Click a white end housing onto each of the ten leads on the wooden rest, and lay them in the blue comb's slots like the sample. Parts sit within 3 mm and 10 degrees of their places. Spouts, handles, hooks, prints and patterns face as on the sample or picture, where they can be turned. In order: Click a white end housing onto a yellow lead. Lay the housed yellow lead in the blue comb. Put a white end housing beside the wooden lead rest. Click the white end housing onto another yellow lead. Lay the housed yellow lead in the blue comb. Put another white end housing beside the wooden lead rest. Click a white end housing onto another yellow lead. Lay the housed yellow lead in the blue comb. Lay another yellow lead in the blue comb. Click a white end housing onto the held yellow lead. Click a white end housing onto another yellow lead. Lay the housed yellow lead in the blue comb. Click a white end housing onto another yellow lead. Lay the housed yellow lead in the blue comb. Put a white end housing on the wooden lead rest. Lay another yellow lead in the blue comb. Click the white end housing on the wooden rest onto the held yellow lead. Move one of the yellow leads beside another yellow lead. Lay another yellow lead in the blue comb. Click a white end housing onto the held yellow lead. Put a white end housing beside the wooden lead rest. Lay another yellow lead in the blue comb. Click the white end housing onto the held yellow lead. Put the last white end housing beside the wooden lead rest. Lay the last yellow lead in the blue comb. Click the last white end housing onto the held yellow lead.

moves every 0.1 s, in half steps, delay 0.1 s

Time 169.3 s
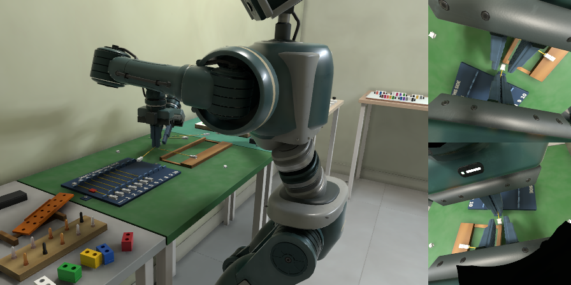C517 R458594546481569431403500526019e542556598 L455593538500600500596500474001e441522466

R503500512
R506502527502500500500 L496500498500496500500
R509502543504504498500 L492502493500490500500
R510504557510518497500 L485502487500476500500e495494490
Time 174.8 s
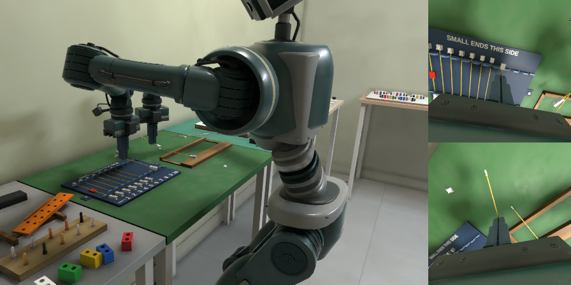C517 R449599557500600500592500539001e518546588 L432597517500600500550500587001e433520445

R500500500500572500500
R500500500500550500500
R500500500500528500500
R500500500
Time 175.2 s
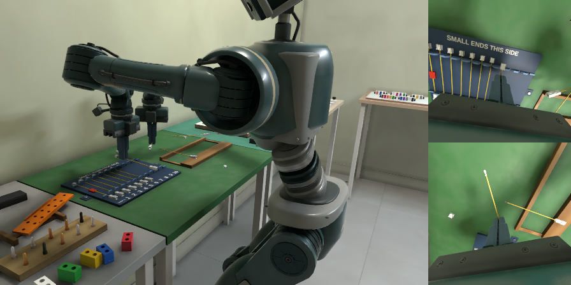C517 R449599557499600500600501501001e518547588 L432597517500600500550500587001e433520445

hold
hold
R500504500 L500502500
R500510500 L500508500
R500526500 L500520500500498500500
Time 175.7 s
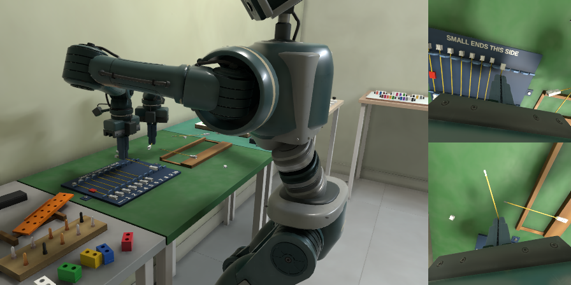C517 R449600557499600500600501501001e518547588 L432598517500600500550500587001e433521445

R500540500 L500530500e501508510
R500548500500502500500 L500534500
R500544500 L500530502
R500530500 L500522500
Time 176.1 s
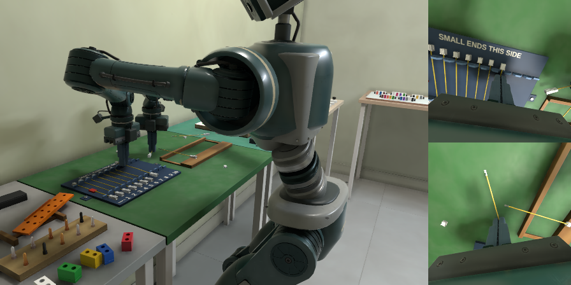C517 R449609557500600500600500500001e519551586 L432605517500600500549500587001e434523447

R500516500500500500511 L500514500500500500511
R500506500
hold
hold
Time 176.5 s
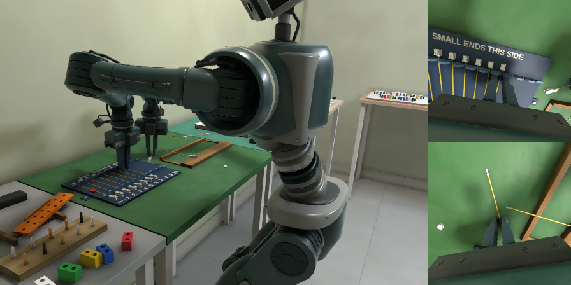C517 R448610557499600500600501500011e518552586 L432606517500600500549500587012e434524447

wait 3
R504502500 L500498500
R504496500 L500494500
R504476500 L500482500
R502456500500498500500 L500470500
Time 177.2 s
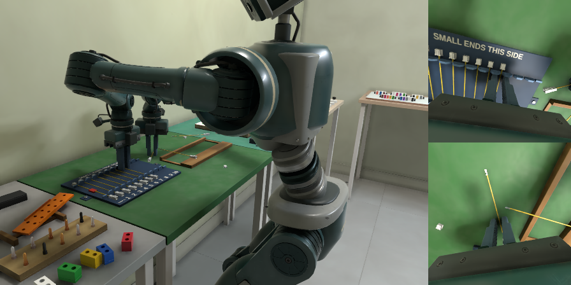C517 R449608557500600500600500500012e519551587 L432604517500600500549500587012e434523447

R500458500500494500500 L500462500
R500474500500486500500 L500464498
R500488502500466500500 L505468490504500496500
R500494502500444500500 L512470481511500493500
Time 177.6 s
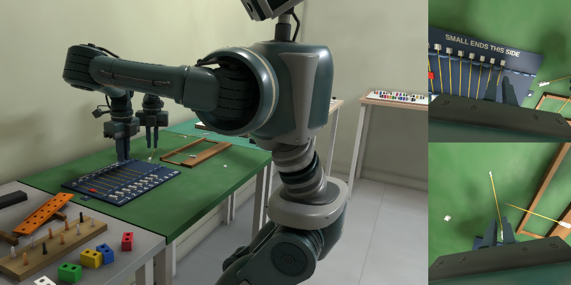C517 R449602558499600500599501512012e518548587 L433597516501600501549498587012e433520444

R500500500500426500500 L519464465519500489500
R500500500500416500500 L525456456523500486500e496488401
R500500500500410500500 L530452448527500484500e502490390
R500500502500410500500 L532452446527500482500
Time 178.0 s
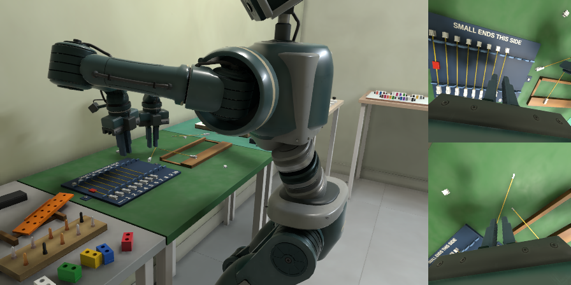C517 R449602558500600500576500565012e518546588 L438588507509598517548480585012e433518425

R500502502500408500500 L532450444529500482500
R500500500500408502500 L532450444529500482500
R500500500500410502500 L530450446529500482500
R500500502500408500528 L532450446527500482500
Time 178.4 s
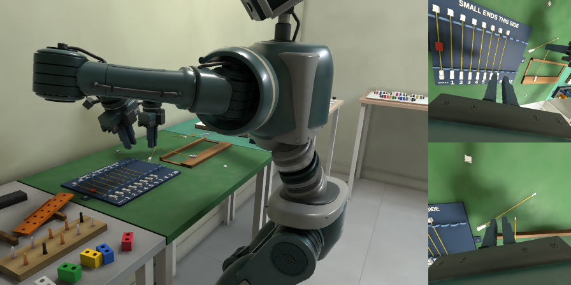C517 R449602558500600500511500599012e518544588 L445576494522589541544454577012e438520400

R500500502500410500500 L530450446527500482500
R500500500500410502500 L530450446527500482500
R500500500500408502500 L528454450527500484500
R500500500500408500500 L525460458523500486500
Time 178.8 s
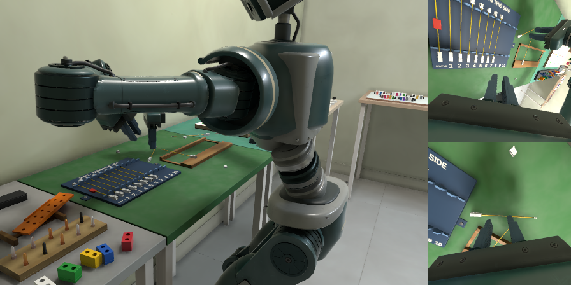C517 R449602558500600500447500585040e518543588 L451566483532576557537434566012e450525380

R500500502500408500500 L516472471515502489500
R500500502500410500500 L509486485508502495500
R500502502500410502500 L504494494
R500502500500414502500
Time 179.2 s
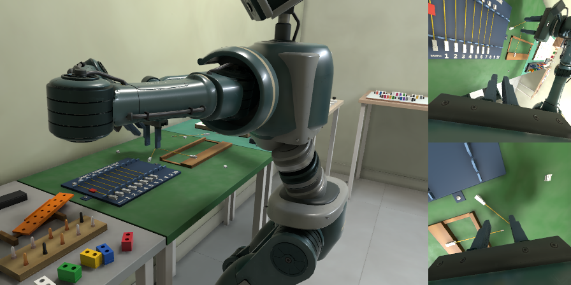C517 R449602558500600500406500535040e518542589 L453563480535571561536429561012e455526374

R500500500500426500500
R500500502500444500500
R500500500500466500500
R500500500500484500500
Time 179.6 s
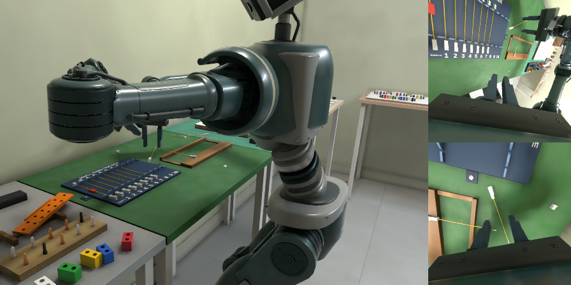C517 R449602558500600500400500502040e518541589 L453563480535571561536430561012e455526374

hold
hold
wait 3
R502500506
R501500514
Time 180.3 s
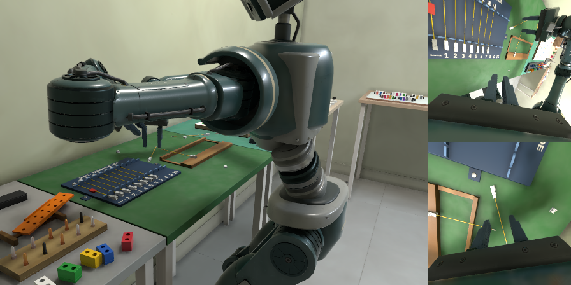C517 R449602559500600500400500500040e518541589 L453563480535571561536430561012e455526374

R499502534
R498504556498500500472
R498512572
R500522576
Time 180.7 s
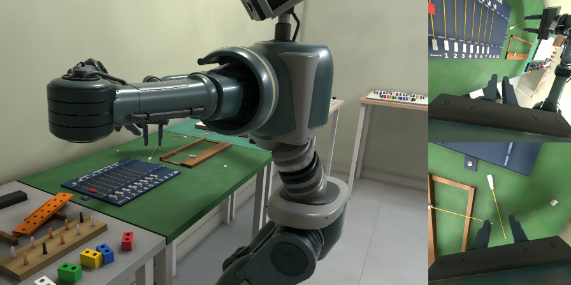C517 R449603569500600499400500500027e521541591 L453563480535571561536430561012e455526374

R499530564
R498532546
R500526524
R499518510500500502488
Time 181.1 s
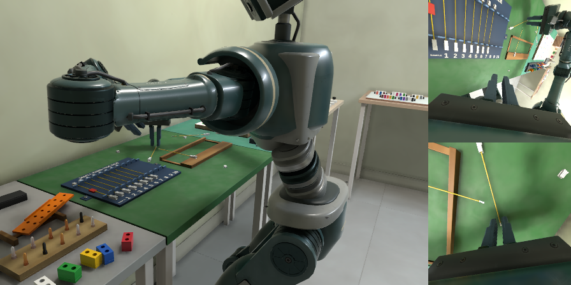C517 R449609580500600499400500500012e522543592 L453563480535571561536430562012e455526374

R500510502
R500504500500500500500
L498502500
hold
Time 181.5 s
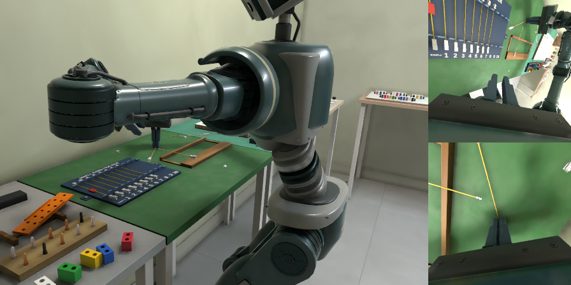C517 R449610580500600499400500500002e522544592 L453563480535571561536430561012e455526374

hold
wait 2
R500498500
R500480500
R500456498
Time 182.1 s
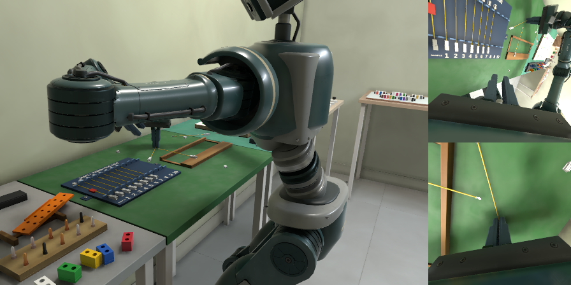C517 R449608580500600499400500500002e523543592 L453563480535571561536430562012e455526374

R500436496500498502500
R503430490500496504500
R512440473499486510500
R520452453499474518500
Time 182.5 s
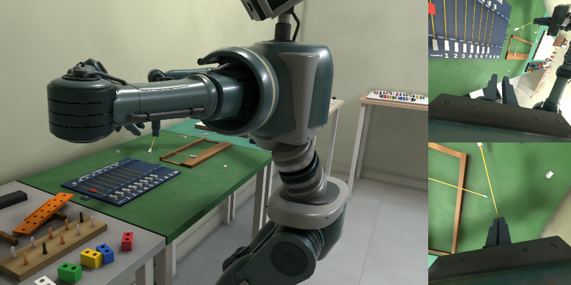C517 R450595577496600498400496495002e525538595 L453563480535571561536430561012e455526374

R527452430496462528500
R533448412493454534500
R538446403489450535500 L504498506
R538448401485448535500 L509498515500500500538
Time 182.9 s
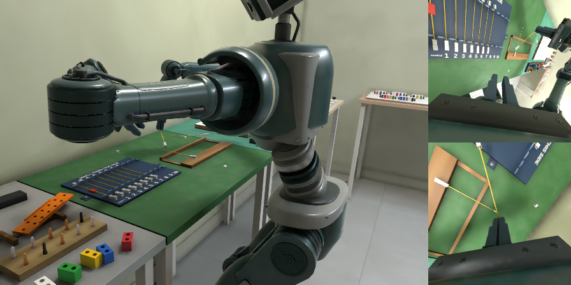C517 R457583557473595488413470462002e536536601 L454563480535571561536430561012e455526375

R538448401481448535500 L523494538
R538448403477448532500e543504513 L535492561e463482543
R538446401474448530500e535506511 L550490584e444474570
R535446404472448528500 L553488592e441472586
